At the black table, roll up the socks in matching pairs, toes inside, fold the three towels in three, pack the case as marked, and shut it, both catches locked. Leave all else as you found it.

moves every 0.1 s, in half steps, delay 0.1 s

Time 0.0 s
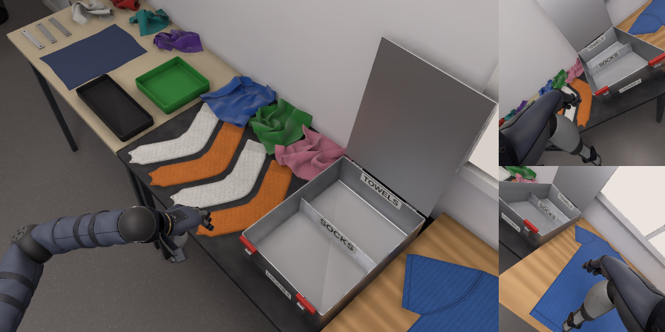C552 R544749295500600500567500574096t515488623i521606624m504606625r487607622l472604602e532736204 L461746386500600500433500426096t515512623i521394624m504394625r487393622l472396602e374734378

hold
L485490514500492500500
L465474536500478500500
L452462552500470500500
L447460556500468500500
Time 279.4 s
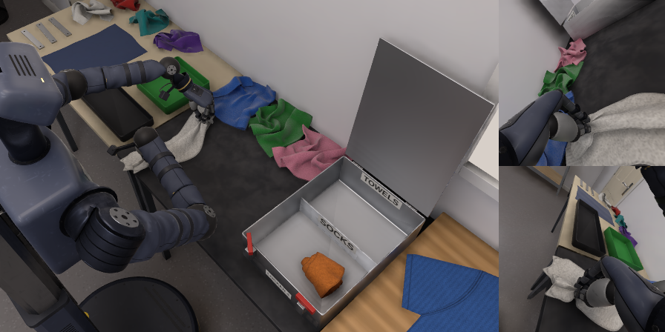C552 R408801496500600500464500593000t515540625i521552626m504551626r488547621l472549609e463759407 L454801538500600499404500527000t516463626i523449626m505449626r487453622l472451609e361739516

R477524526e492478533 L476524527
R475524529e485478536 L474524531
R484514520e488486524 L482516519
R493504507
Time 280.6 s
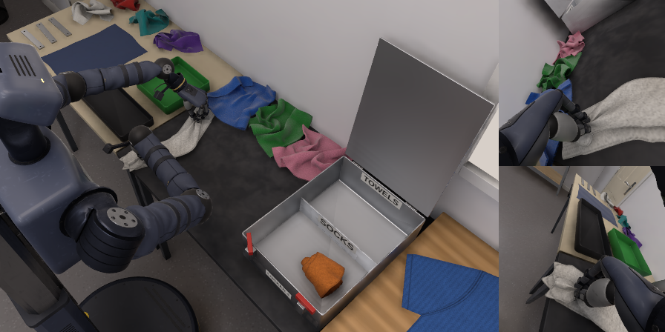C552 R403807502500600500464500593000t515540625i521552626m504551626r488547621l472549609e460753415 L448807545500600500404500527000t516463626i523449626m505449626r487453622l472451609e360740515

R491512503 L488512506
hold
hold
hold
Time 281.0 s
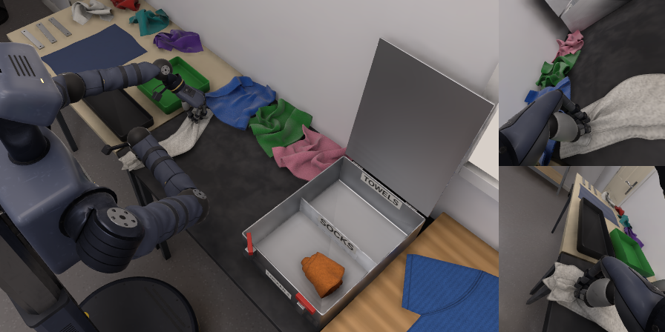C552 R401809502500600500464500593000t515540625i521552626m504551626r488547621l472549609e458754415 L446808545500600500404501527000t516463626i523449626m505449626r487453622l472451609e359741515

R500502500
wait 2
Rt504533484i498481492r500501500 Lt503463483
Rt502520491i499491496m500499498r499508502l498507502 Lt501476490i498508497m500501498r499492501l498493502
Rt500494499i500511500m500514500r499519502l498521502 Lt499502498i499489501m499484500r499478502l497480502
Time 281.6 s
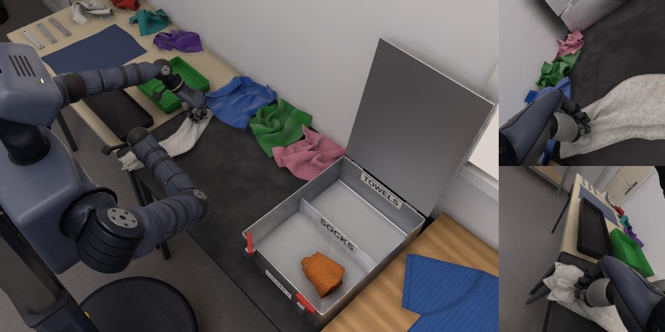C552 R401809502500600500464500593000t515540625i521552626m504551626r488547621l472549609e458754415 L446808545500600500404500527000t516463626i523449626m505449626r487453622l472451609e359741515

Rt500478500i500523500m500526501r499529501l500528500 Lt498521499i500476500m499474499r498468501l499474501
Rt500472500i500526499m500521500r500521500l502522499 Lt499528500i499474499m500477500r500477500l502477498
Rt500477500m500514499r501509498 Lt500521500i498478497r502487497l503487498
Rt500491499i500507499m500510498r501506498l501505499 Lt500507499i499491498m500495500r503490497l502493499
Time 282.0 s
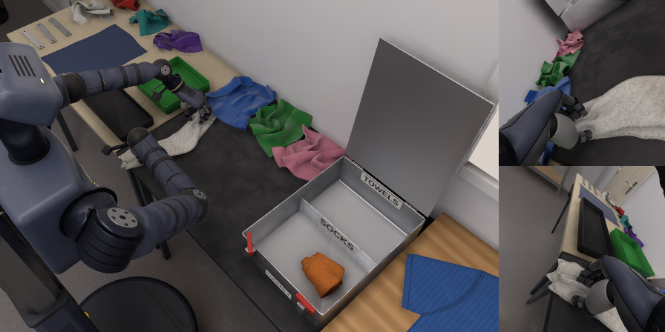C552 R401809502500600500464500593036t515523625i521573626m504573626r486574623l471577610e458754415 L446809545500600500404500527037t515479625i522428626m504425625r486425623l470425611e359741515

Li500499500r502491498
Rt500501500m500502500 Li500502501
Rm500498501r500501500
Rm500497501 Li500501500r499503501
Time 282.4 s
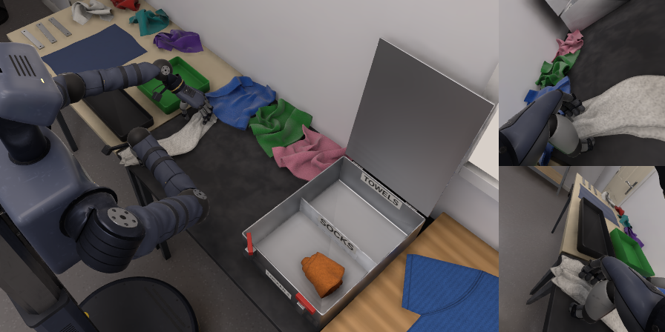C552 R401809502500600500464500593052t515514624i521580625m504582624r487580621l472581609e458754415 L446809545500600500404500527051t515486624i521419625m504420625r489415620l472418610e359741515

Lr499505502
hold
Lr499503501
Lr499502500
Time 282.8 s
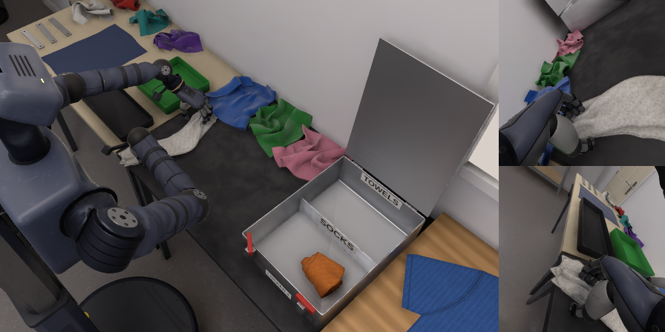C552 R401809502500600500464500593051t515514624i521580625m504580625r487580621l472582609e458754415 L446809545500600500404500527051t515486624i521420625m504420625r488419622l472418610e359741515

hold
Lr500501500
Lr500501500
hold
hold
hold
hold
Lr501500500
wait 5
R500488500 L500490500r499500500
R501478498 L500478500
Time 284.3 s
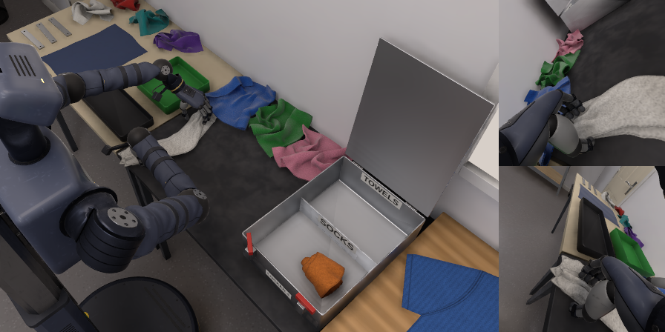C552 R401809502500600500464500593051t515514624i521580625m504580625r487580621l472582609e458754415 L446809545500600500404500527051t515486624i521420625m504420625r488420622l472418610e359741515

R501472498 L500472500
R501474498 L500472500e490482510
R501472498 L500472500
R505472496 L498472499
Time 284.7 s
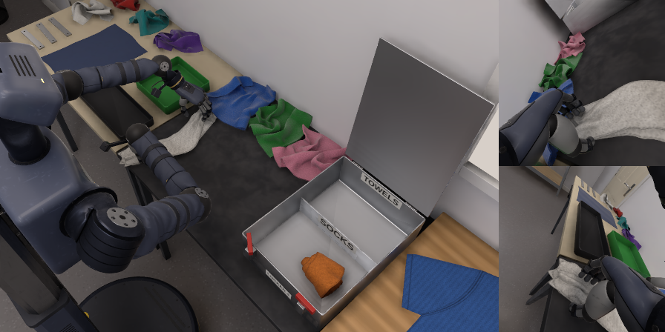C552 R401804502500600500464500593050t515514624i521580625m504579625r487580621l472582609e459753416 L446804546500600500404500527051t515486624i521420625m504420625r487421622l472418610e358739516

R524464483e544472499 L487462491500492500500
R544458468e570464488 L474450482500484500500
R555454460e569472475 L467446477500480500500
R555454460e562480467 L467446474500480500500
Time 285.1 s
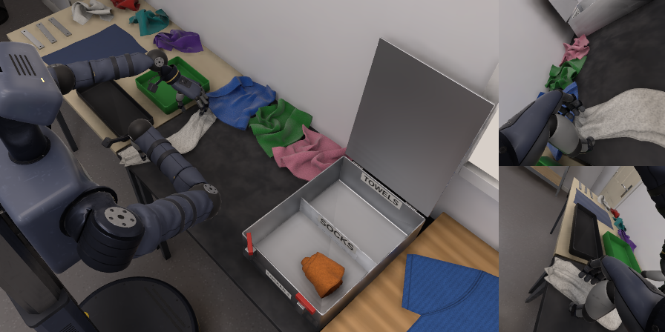C552 R406796499500600500464500593050t515514624i521580625m504579625r487580621l472582609e468748415 L443795544500600500402500522051t515486624i521420625m504420625r487421622l472418610e350735518

R555452460 L467446477500482500500
R551456465 L469450481500482500500
R533474477 L482468487
hold
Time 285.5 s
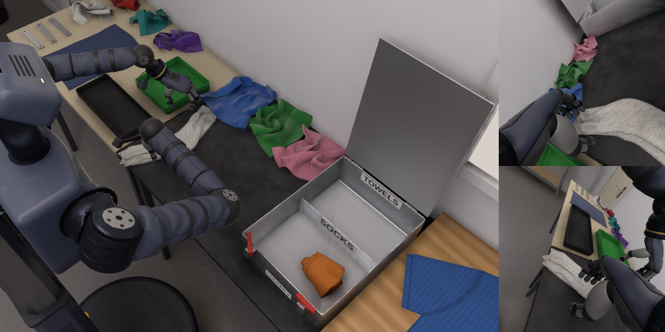C552 R418786491500600501464499593050t515514624i521580625m504579625r487580621l472582609e480744408 L437784539501600501400500508051t515486624i521420625m504420625r487421622l472418610e337729519

L498500499
hold
hold
R500498500
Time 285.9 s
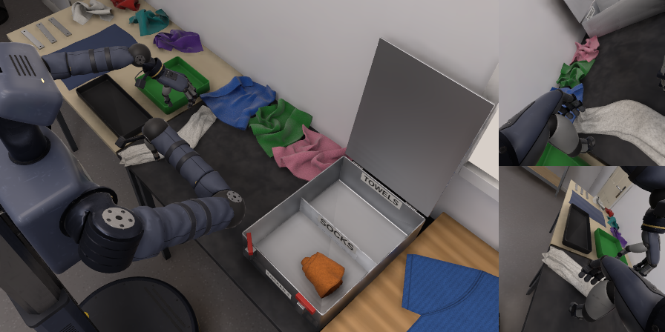C552 R419786490500600500464500593050t515514624i521580625m504579625r487580621l472582609e481744407 L436783538500600500400500506051t515486624i521420625m504420625r487421622l472418610e336728519

R514498488 L485504487498496499500
R534500468500498500500 L457510468500488497500
R550500452 L433516453501484496500
R555498448500498500500 L427516444501484496500
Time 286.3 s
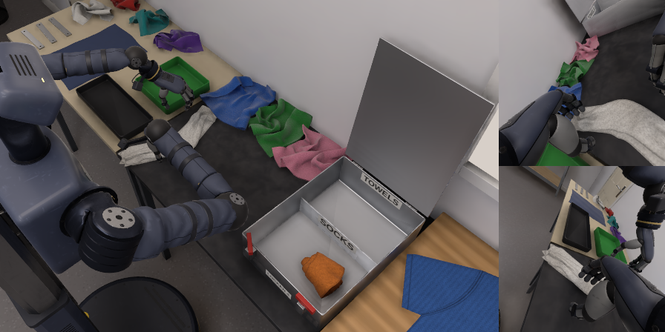C552 R423786487500600500463500593050t515514624i521580625m504579625r487580621l472582609e484744403 L432784536501600500400501502051t515486624i521420625m504420625r487421622l472418610e331727518

R555500448500498500500 L428516445501484496500
R557502450 L429518448501484496500
R557500450499498502500 L429520448501484496500
R557500450500496500500e537478436 L428520445498486496500
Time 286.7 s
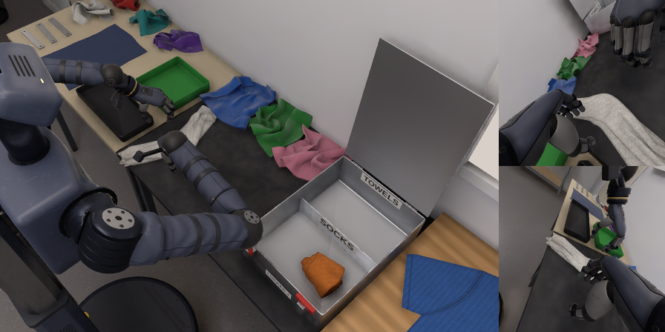C552 R435785476500600501462500593050t515514624i521580625m504579625r487580621l472582609e493742390 L416787524505600502401505490051t515486624i521420625m504420625r487421622l472418610e314720514

R556500451 L428518445498486496500
R557500450498498499500 L427518447501484496500
R545500460 L439520455502486494500
R521500480 L458522469502490490500
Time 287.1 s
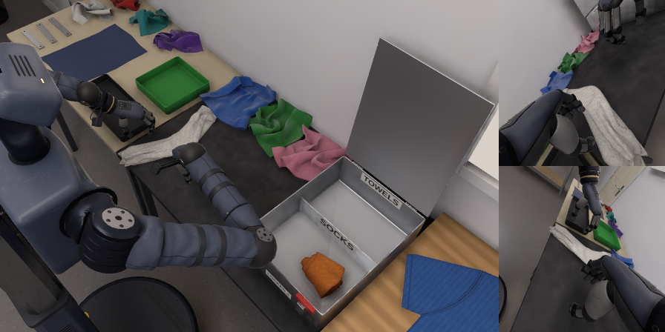C552 R447785465500600500460500592050t515514624i521580625m504579625r487580621l472582609e500738376 L401791513508600502403508479051t515486624i521420625m504420625r487421622l472418610e303709509

L470526479502494487500
L473528483502494487500
L473528483504494488500
L472526481505494486500
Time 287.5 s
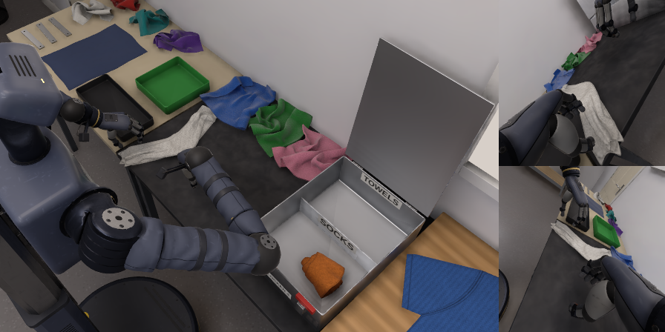C552 R450786463500600500460500592050t515514624i521580625m504579625r487580621l472582609e501737373 L394797507516599505405517474051t515486624i521420625m504420625r487421622l472418610e300705507

L473526479504494483500
L470532477505494482500
L461540473508494479500
L463540472505494479500
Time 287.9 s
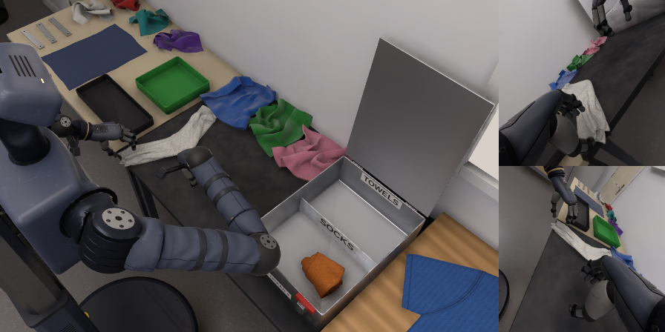C552 R450785463500600500460500592050t515514624i521580625m504579625r487580621l472582609e501737373 L388803503527596509409528470051t515486624i521420625m504420625r487421622l472418610e299706506

R500498500 L481534482
L496528495
L503526500
L502520501
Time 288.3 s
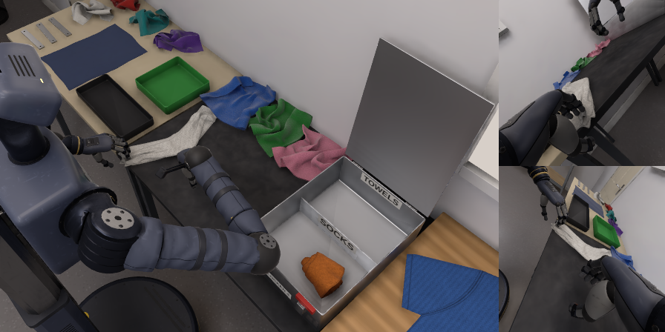C552 R449785463500600500460500592050t515514624i521580625m504579625r487580621l472582609e501737373 L384810499536593512413538469051t515486624i521420625m504420625r487421622l472418610e298713504

L500510500
hold
hold
Lm500501500
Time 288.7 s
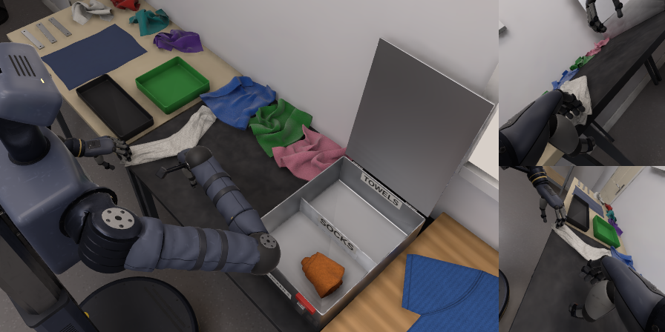C552 R449785463500600500460500592050t515514624i521580625m504579625r487580621l472582609e501737373 L384813499536593513413538469051t515486624i521420625m504420625r487421622l472418610e298716503

L499502502502500497500i500501500
L496506499504500491500
L494508498505500486500
L495508497506500485500
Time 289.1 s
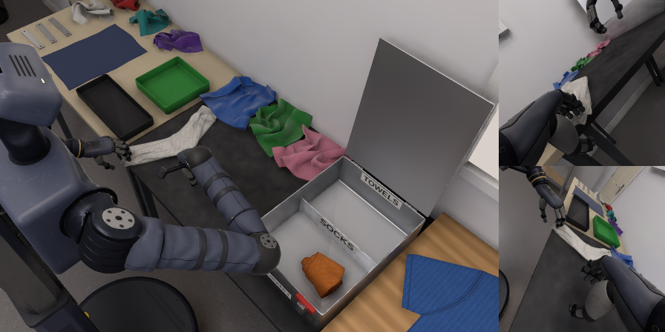C552 R450785463500600500460500592050t515514624i521580625m504579625r487580621l472582609e501737373 L384813499539591514414541469051t515486624i521420625m504420625r487421622l472418610e298717503

L495508497506500485500m500502500
L495508497504500483500
L495508497504500483500
L495508497506500485500m500502500
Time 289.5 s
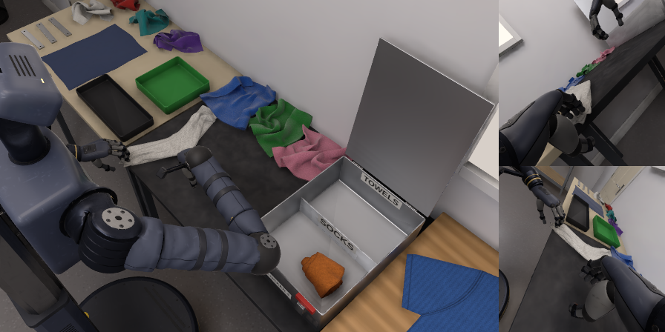C552 R450785463500600500460500592050t515514624i521580625m504579625r487580621l472582609e501737373 L383814499549585518420552471051t515486624i521420625m504420625r487421622l472418610e297721501

L495508497506500485500m501503500
L495508497504500483500
L495508497505500482500
L497508498507500483500
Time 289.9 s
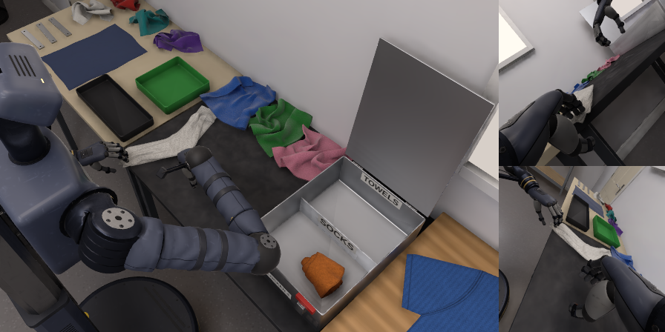C552 R450785463500600500460500592050t515514624i521580625m504579625r487580621l472582609e501737373 L383815498559578521427563474051t515486624i521420625m504420626r487421622l472418610e297726498

L497508498506500485500
L498508499506500485500i500502500m499502499
L498506499506500485500
L500506500506500485500
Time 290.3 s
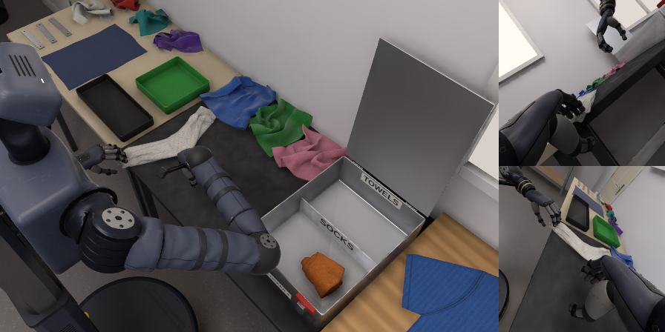C552 R450785463500600500460500592050t515514624i521580625m504579625r487580621l472582609e501737373 L382816498568569524435573477051t515486624i521420625m504420625r487421622l472418610e298732495

L502506501505500486500m500502500
L502504501
hold
hold
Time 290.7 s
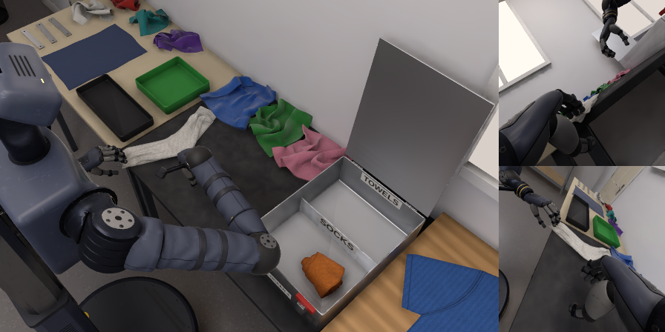C552 R450785463500600500460500592050t515514624i521580625m504579625r487580621l472582609e501737373 L383817498575561527442579480050t515486624i521421625m504421625r487421622l472418610e299737493

L502490501
L505480503i500501500
L515484506i500499500m501500500
L526494508m500499500
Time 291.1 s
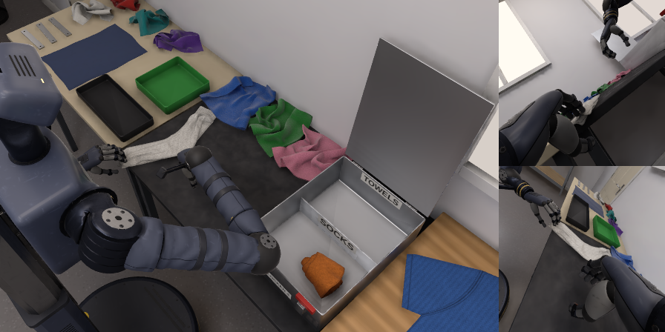C552 R450785463500600500460500592050t515514624i521580625m504579625r487580621l472582609e501737373 L383815498574561527442579480049t515486624i521422625m504422625r487421622l472418610e298735494

L520510506m500498500
L506518502
L495516497
L492506494
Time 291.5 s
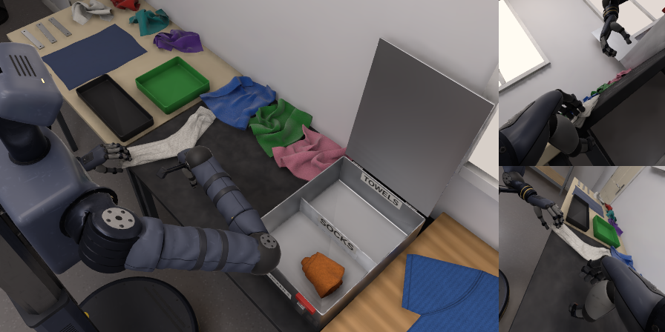C552 R450785463500600500460500592050t515514624i521580625m504579625r487580621l472582609e501737373 L387816499574561527442579480050t515486624i521421625m504421625r487421622l472418610e300737494

L490502493
L490500493m500501500
L490502493
L490502493i500502500m500502500
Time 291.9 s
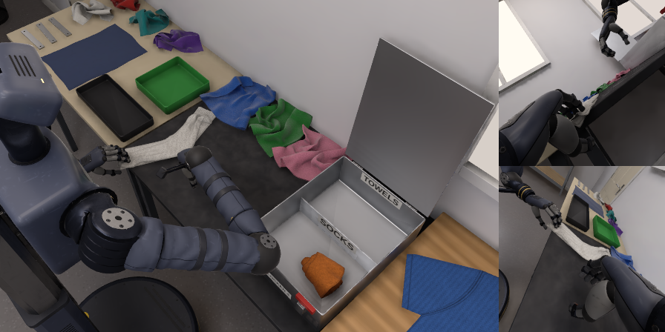C552 R450785463500600500460500592050t515514624i521580625m504579625r487580621l472582609e501737373 L385817498574561527442579480051t515486624i521420625m504420625r487421622l472418610e299738493

hold
hold
hold
Li500503500m500503500
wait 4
Li500503500
Lt500495501i500506500m500507500r500505500l500503500
L500498500500500500500t500488501i500512500m500513500r500512500l500510500
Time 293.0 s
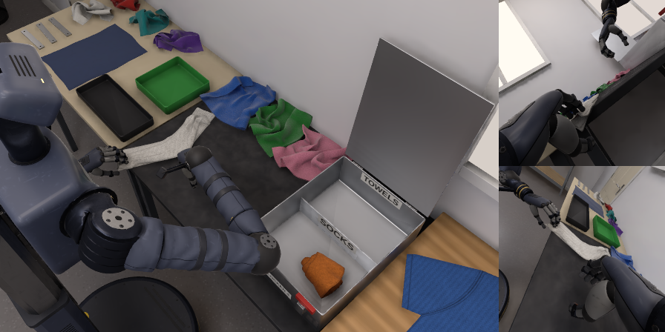C552 R450785463500600500460500592050t515514624i521580625m504579625r487580621l472582609e501737373 L384817497574561527442579480051t515486624i521420626m504420626r487421622l472418610e299737493

L502496501501500498500t500488500i500512500r500512500l500510500
L502498501t500488500i500514500m500499499r500511500l500510499
L503502502500500497500t501493498i500507498m500505498r500505500l500506500
L503502502t502482494i500513496m500510497r501504499l500506500
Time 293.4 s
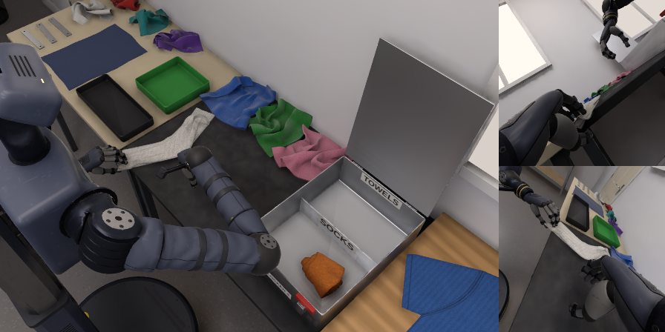C552 R450785463500600500460500592050t515514624i521580625m504579625r487580621l472582609e501737373 L384815497575560527443580480031t515473625i521428627m504426626r487432622l472429609e299737493

L503502502t503474489i499518494m500514497r501504499
L503500502500500500500t502477490i499517495
L503502502501500498500t501488495m501508498l500501500
Li500513496m501507498r500502500l500502500
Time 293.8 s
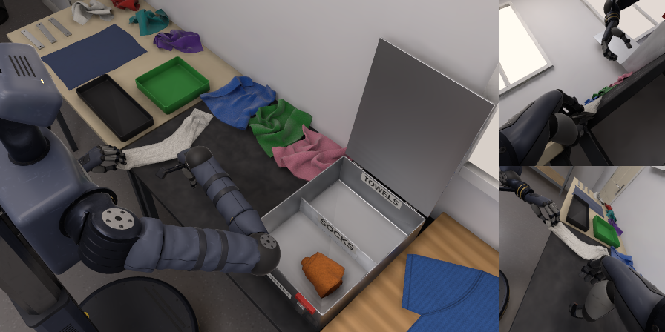C552 R450785463500600500460500592050t515514624i521580625m504579625r487580621l472582609e501737373 L385814497577558527445581480001t517451617i521437624m504435624r488437621l472435609e299737493

L503502502501500498500t500494498i500512497r500502500
L503500502t500496499m500507499r500503500l500503500
L506500502t500497500i499510497m500506499
L506500502501500498500t499499500i499509497r500502500l500502500
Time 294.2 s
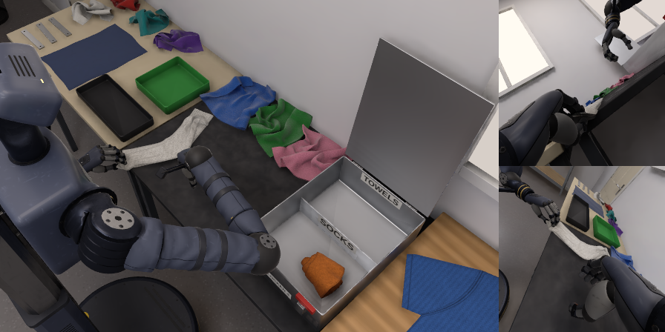C552 R449785463500600500460500592050t515514624i521580625m504579625r487580621l472582609e501737373 L385814498578557528447582481000t517452618i521438624m504437624r488439621l472437609e299738493

L505500503t499502501i499508498m500504499r500502500l501502500
L503500502t499505503i500506499m500502500
Lt499506503i500504499
Lt499505502r500501500l500501500
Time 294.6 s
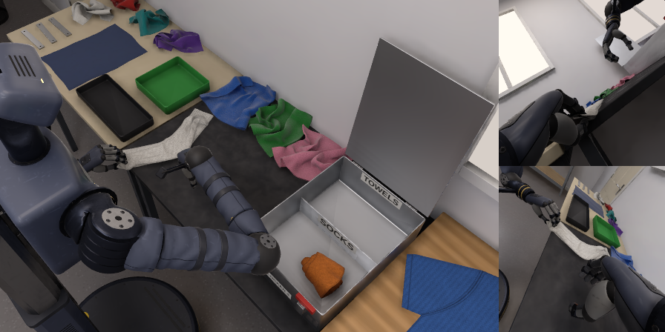C552 R449785463500600500460500592050t515514624i521580625m504579625r487580621l472582609e501737373 L386813498578556528447583482001t517455620i521439625m504439624r488442621l473440609e300738493

Lt499504502i500502500m500501500r500502500l500502500
Lt499505502i500501501
Lt499505502i500500501m500500501
hold
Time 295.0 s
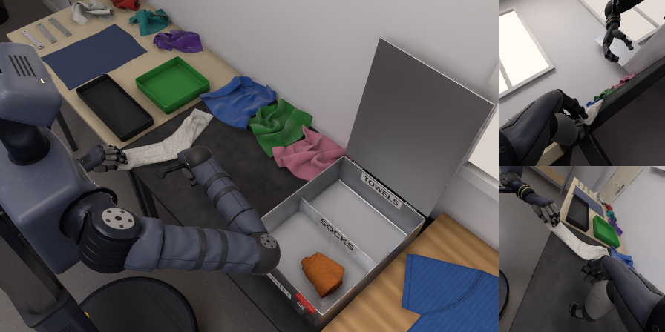C552 R450785463500600500460500592050t515514624i521580625m504579625r487580621l472582609e501737373 L386813498578556528447583482008t515462623i521440625m504439625r488443622l473442609e300738493

L502502501499500502500m500501500r500502500l500501500
L502498501495500514500i500502500
L502496501492500526500
L502494501487500532500
L502494501486500534500
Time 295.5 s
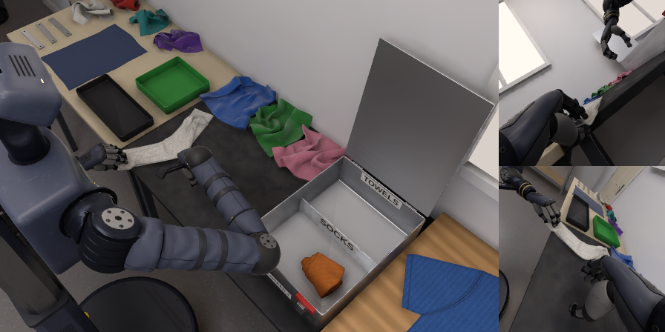C552 R450785463500600500460500592050t515514624i521580625m504579625r487580621l472582609e501737373 L386813498573563526440577479011t515465624i521439626m504439625r488444622l473443609e298734495

L502494501489500534500
L502496501490500532500
L500498500494500520500m500502500
L498500499497500508500
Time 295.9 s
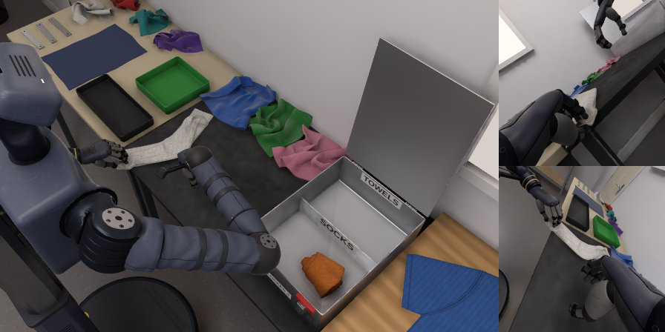C552 R450785463500600500460500592050t515514624i521580625m504579625r487580621l472582609e501737373 L386812498556581520424559473011t515465624i521439626m504438625r488445622l473443609e297723500

Lt500504500i500498499m500499500r500493500l500493500
Ll500494500
Lr500494500l500494500
Li499499500
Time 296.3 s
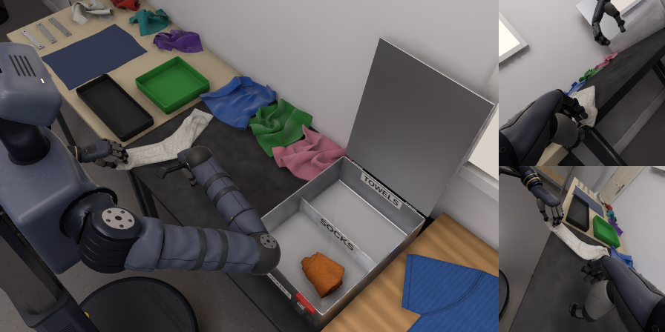C552 R450785463500600500460500592050t515514624i521580625m504579625r487580621l472582609e501737373 L385812498553583519422556472015t515467624i521438625m504437626r488439622l473438609e297722500

hold
L502500501498500503500t500496500i500504500m500505499r500505500l500506500
L505496503495500514500m500505500l500506500
L507494505493500524500t500496500i500505500m500505500r500505500l500506500
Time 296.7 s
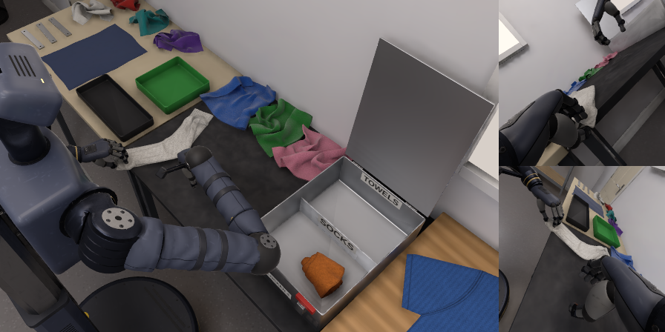C552 R450785463500600500460500592050t515514624i521580625m504579625r487580621l472582609e501737373 L386812498551584518421555472013t515467624i521439625m504438625r488440622l472439610e297722500

L508494506489500529500t500497500i500505500m500505500r500505500l500506500
L509494504488500531500t500497501i500505500m500506500r500505500l500506500
L508496503490500532500t500497501i500506500m500506500r500505500l500506500
L506498502491500528500t500495500i500506500m500506500r500505500l500505500
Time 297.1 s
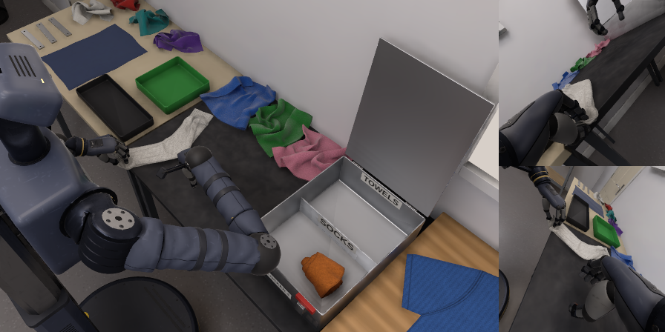C552 R450785463500600500460500592050t515514624i521580625m504579625r487580621l472582609e501737373 L387810498533594512412535468004t515463625i521444626m504443626r488446622l472447610e298716503

L504500501493500517500t500493499i500507499m500501499r500505500
Lt500492499i500508498r500505500
Lt500494499i500504499m500502499
Lt501487496i499508497m500505499
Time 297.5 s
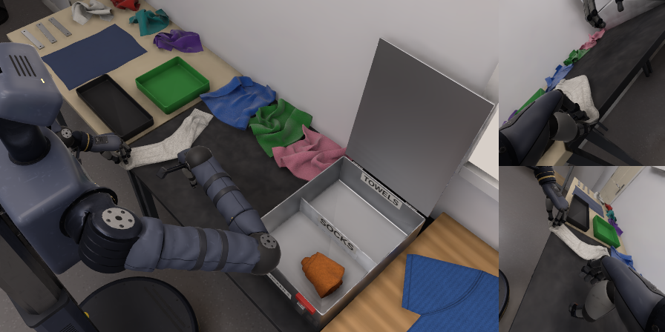C552 R450785463500600500460500592050t515514624i521580625m504579625r487580621l472582609e501737373 L387810499523597508409525467001t515462626i522447627m504444625r488452622l472451610e299714505

Lt503476490i498514494m501509497
Lt504466483i497520491m501511495
Lt504466483
hold
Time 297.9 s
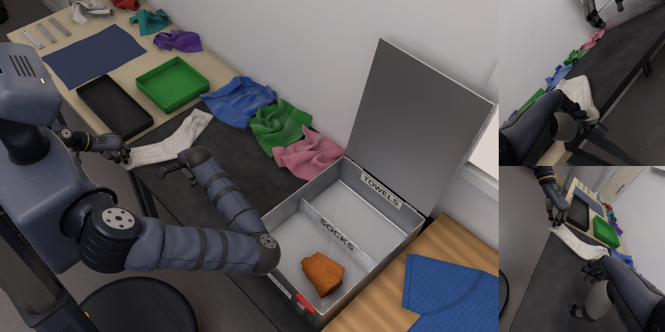C552 R450785463500600500460500592050t515514624i521580625m504579625r487580621l472582609e501737373 L387810498523597508409525467000t515459625i523447627m504447625r488454622l472451610e299714505

hold
Li495520491
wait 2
Li497521491
hold
L500496503498500510500
L505486506492500521500
L513480506492502526500
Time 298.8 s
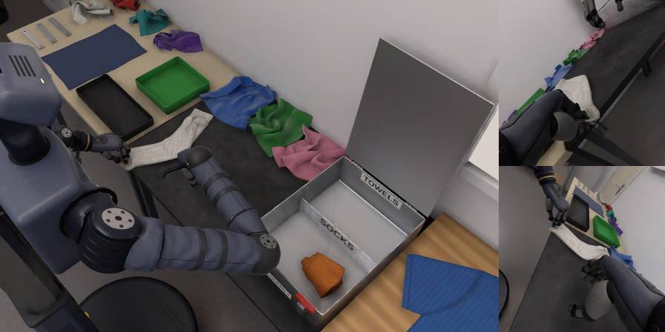C552 R450785463500600500460500592050t515514624i521580625m504579625r487580621l472582609e501737373 L387809499521598508408522467000t514459625i522446627m504447625r488454622l472451610e299713505

L517478507491502528500
L521482508491500528500
L524486507491500528500
L526490508489502529500
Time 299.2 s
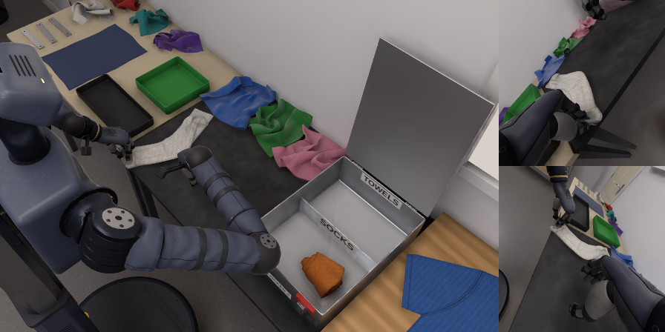C552 R450785463500600500460500592050t515514624i521580625m504579625r487580621l472582609e501737373 L390805500502600501406502466000t514459625i522446627m504447625r488454622l472451610e301712507

L528492509489502529500e538530519
L530496509491502528500
L531498512491502528500
L529504511492502526500
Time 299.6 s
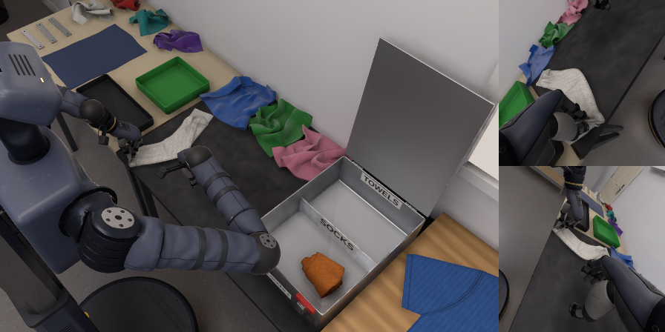C552 R450785463500600500460500592050t515514624i521580625m504579625r487580621l472582609e501737373 L395804502481598494407480468000t514459625i522446627m504447625r488454622l472451610e309719511

L529506511492500521500
L524508507498500506500
L520508506504502488500
L513510506508502479500
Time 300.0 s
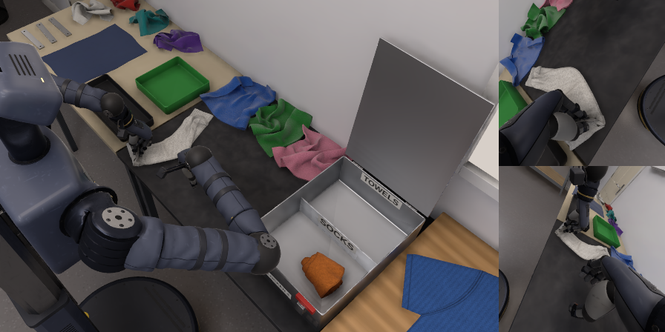C552 R450785463500600500460500592050t515514624i521580625m504579625r487580621l472582609e501737373 L401805504468594489411466470000t514459625i522446627m504447625r488454622l472451610e318726513

L508512506509500477500
L506516502507500476500
L504518501506500477500
L502512501506500485500
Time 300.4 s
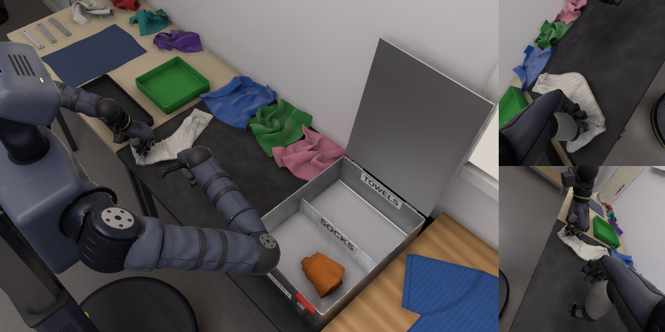C552 R449785463500600500460500592050t515514624i521580625m504579625r487580621l472582609e501737373 L404807505484599495406483470000t514459625i522446627m504447625r488454622l472451610e314726512

L500506500m501510495
hold
hold
L499506502502500494500t505471486i497519492m501509496r500498500l500499500
